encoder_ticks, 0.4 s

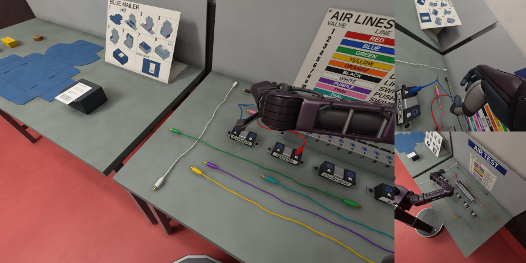R joints 91 54 -96 128 27 -82 68, 528 -180 175, 37 -29 -88, 93 16 34, 15, tips 14 20 90, 14 59 91, 5 37 62, -8 34 55, -18 33 50. Torso joints 677. Base. Head 0 50. Camera 127 -3 534, 64 0 -77, 0 -100 0
3079,2665,953,3505,2350,1121,2821,15,14,20,90,14,59,91,5,37,62,-8,34,55,-18,33,50,677,0,0,2048,2048,2616

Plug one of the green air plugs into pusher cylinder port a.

3180,2457,831,3382,2483,1163,3128,15,13,20,90,14,58,91,5,36,62,-8,34,56,-17,33,50,677,0,0,2048,2049,2617
